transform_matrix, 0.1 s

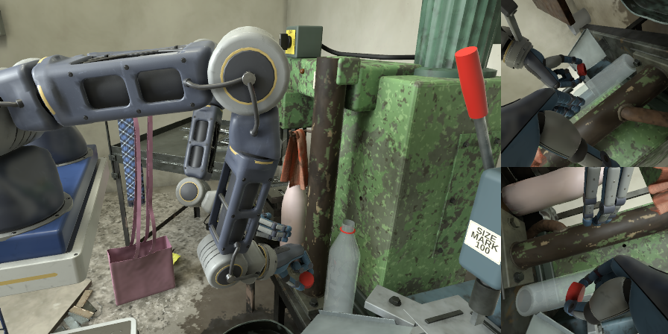R 690 -160 601, 57 -14 -81, 75 50 43, 13, tips 13 22 105, 12 59 105, 5 37 53, -8 36 47. L 681 -16 645, 95 4 -30, -4 100 2, 81, tips 13 11 103, 18 -89 104, 3 -89 106, -10 -90 102. Camera 411 -675 1066, 28 89 -35, 96 -30 1
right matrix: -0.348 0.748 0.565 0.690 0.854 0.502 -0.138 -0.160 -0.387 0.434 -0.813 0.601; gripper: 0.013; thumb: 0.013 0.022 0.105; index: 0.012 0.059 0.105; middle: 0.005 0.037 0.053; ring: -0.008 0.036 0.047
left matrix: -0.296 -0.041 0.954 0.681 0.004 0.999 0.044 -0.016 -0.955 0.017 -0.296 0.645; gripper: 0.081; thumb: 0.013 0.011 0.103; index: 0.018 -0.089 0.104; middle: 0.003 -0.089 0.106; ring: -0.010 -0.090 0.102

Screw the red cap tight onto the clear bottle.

right matrix: -0.513 0.598 0.616 0.692 0.732 0.680 -0.050 -0.168 -0.448 0.425 -0.786 0.629; gripper: 0.000; thumb: 0.015 0.045 0.097; index: 0.016 0.036 0.097; middle: 0.005 0.037 0.054; ring: -0.008 0.035 0.047
left matrix: -0.279 -0.067 0.958 0.682 0.001 0.998 0.070 -0.036 -0.960 0.020 -0.279 0.637
